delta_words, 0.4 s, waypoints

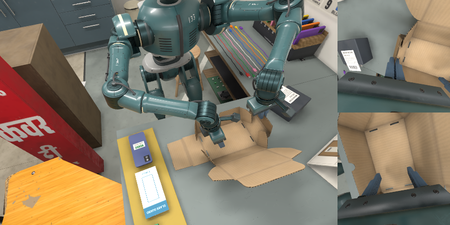R 151 668 350, 32 94 9, 26 1 -97, 72. L 320 599 401, 25 97 7, -92 26 -28, 2. Base. Camera 724, -6 81 58, 100 7 0

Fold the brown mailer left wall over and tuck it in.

R left 32 up 53 near 10 tipnear 3 ccw 1 tipleft 11 open 29 L down 1 tipaway 0 open 1 B500500500
